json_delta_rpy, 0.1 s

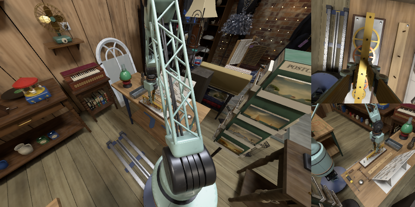R 581 -401 878, 0 0 -100, 0 -100 0, 22. Base. Camera 35 149 1598, 48 -53 -70, -74 -67 0

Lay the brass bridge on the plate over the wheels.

{"arm": {"grip": 0.18}}
